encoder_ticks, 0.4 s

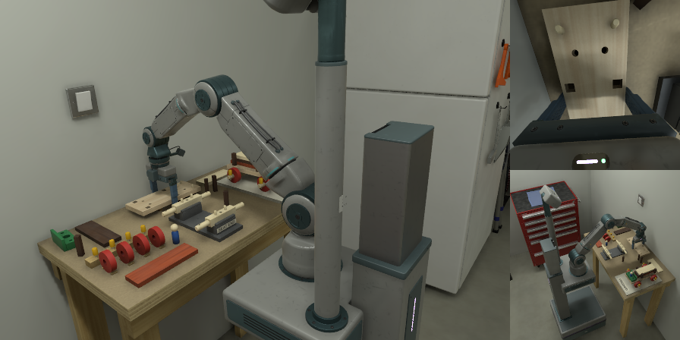R joints -4 42 -6 80 5 57 -93, 659 1 21, 0 0 -100, -100 1 0, 100. Torso joints 457. Base. Camera -415 743 575, 62 -71 -35, -76 -64 -5
2004,2531,1981,2962,2100,2701,994,100,457,0,0,2048

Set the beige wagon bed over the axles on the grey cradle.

1990,2460,1965,2973,2102,2762,1065,89,457,0,0,2048
